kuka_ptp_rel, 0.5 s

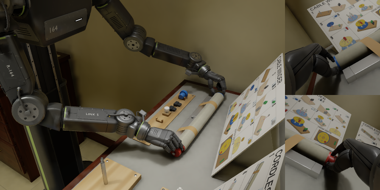R joints 10 7 -44 73 -63 -28 100, 533 1 26, 52 28 -81, 85 -7 52, 9, tips 13 24 104, 13 54 105, 5 38 53, -9 36 47, -18 35 42. L joints 14 26 10 50 97 -39 -75, 559 408 25, 41 -28 -87, -89 6 -44, 11, tips 12 -23 104, 13 -56 105, 5 -37 62, -8 -34 56, -18 -33 50. Torso joints 832. Base. Camera 792 -622 639, -45 73 -51, 86 50 -4

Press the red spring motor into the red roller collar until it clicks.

R: PTP_REL {A1 0.10, A2 -0.02, A3 0.03, A4 -0.09, A5 0.08, A6 0.06, A7 -0.04}
R: GRIP(14.6)
R: SET_thumb({thumb_x -3.3, thumb_y -25.4, thumb_z 8.4})
R: SET_index({index_x -4.0, index_y 24.8, index_z 9.4})
L: GRIP(10.6)
